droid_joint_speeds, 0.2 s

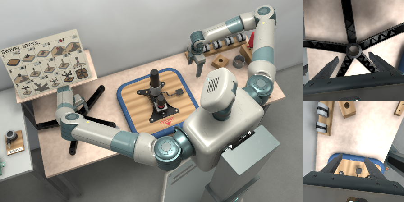R joints 90 53 -110 118 -100 72 -13, 513 -284 195, 0 0 -100, -98 19 0, 90. L joints 84 38 -120 59 104 -59 19, 712 418 91, 0 0 -100, 1 -100 0, 122. Torso joints 756. Base. Camera -286 512 1784, 42 -26 -87, -58 -82 -4

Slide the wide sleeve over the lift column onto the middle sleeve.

[-0.11, 0.45, -0.05, -0.11, -0.08, -0.12, -0.53, 0.30, 0.00, 0.00, 0.00, 0.00, 0.00, 0.00, 0.00, 0.05, 0.000, 0.000, 0.000, 0.00]
